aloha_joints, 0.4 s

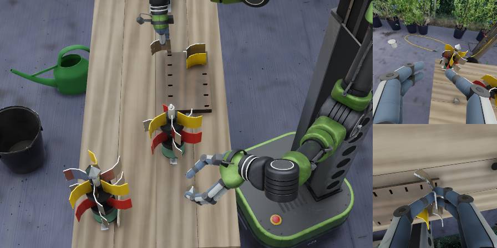R joints 40 5 80 32 -98 76, 401 -437 118, -11 -7 -99, -40 -91 11, 0, tips 0 -7 144, 12 6 146, -12 7 146. L joints 28 13 104 69 -104 47, 622 302 424, 78 -28 -56, -34 -94 0, 40, tips 0 29 145, 12 -28 147, -12 -28 147. Torso joints 840. Base. Camera 873 844 1543, -23 -52 -82, -91 41 -1
[0.495, 0.229, 1.820, 1.197, -1.821, 0.827, 0.32, 0.000, 0.029, 0.145, 0.012, -0.028, 0.147, -0.012, -0.028, 0.147, 0.698, 0.094, 1.400, 0.551, -1.713, 1.332, 0.00, 0.000, -0.007, 0.144, 0.012, 0.006, 0.146, -0.012, 0.007, 0.146, 0.840, 0.000, 0.000, 0.000]

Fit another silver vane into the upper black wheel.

[0.495, 0.229, 1.820, 1.197, -1.821, 0.827, 0.31, 0.000, 0.028, 0.145, 0.012, -0.028, 0.147, -0.012, -0.028, 0.147, 0.508, 0.014, 1.672, 0.586, -1.686, 1.714, 0.00, 0.000, 0.017, 0.129, 0.012, -0.015, 0.135, -0.012, -0.014, 0.135, 0.840, 0.000, 0.000, 0.000]
